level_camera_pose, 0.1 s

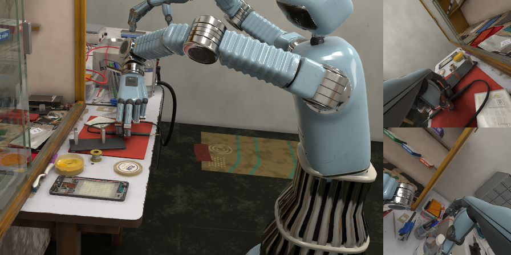R -101 253 1377, 0 100 0, -99 0 10, 108, tips 16 23 126, 25 155 127, 7 155 127, -11 156 122, -28 156 103. L -138 477 1065, 0 100 0, -11 0 99, 16, tips 16 -72 127, 25 -104 127, 6 -104 127, -9 -62 60, -22 -63 53. Camera 497, 4 39 92, 99 -11 0
R475563594500600500401500510108t500500500i500500500m500500500r500500500l500500500 L466619516500600500489500599016t500500500i500500500m500500500r500500500l500500500

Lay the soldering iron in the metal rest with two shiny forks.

L465621516500600500489500599012t502495499r500500499
